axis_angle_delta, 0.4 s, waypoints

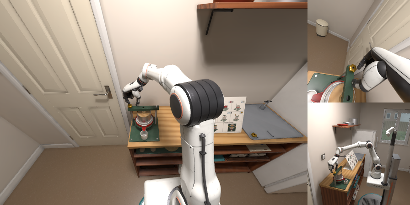R 638 252 251, 0 0 -100, 39 92 0, 26, tips 21 32 176, 21 98 178, 9 62 105, -14 57 94, -30 56 84. Base. Camera 26 149 775, 75 -7 -65, -9 -100 0

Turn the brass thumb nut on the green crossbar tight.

position: -2.0 1.9 0.1; rotation: -0.60 -0.79 -0.12 0.4; gripper: 2.7; thumb: 0.0 0.0 0.0; index: 0.0 0.2 0.0; middle: 0.0 0.0 0.0; little: 0.0 0.0 0.0
